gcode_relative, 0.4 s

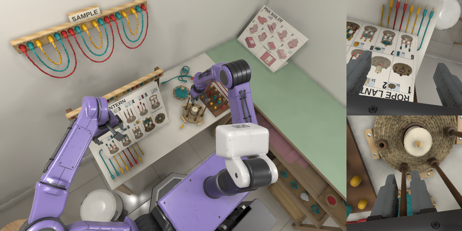R 460 -382 92, 1 0 -100, 6 100 0, 22. L 452 165 366, 0 0 -100, 0 100 0, 94. Base. Camera 121 182 1096, 30 -34 -89, -62 -78 9

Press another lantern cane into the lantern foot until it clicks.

T1 G91 G1 X0.5 Y0.0 Z11.3 A0.0 B0.0 C0.0 S22.0
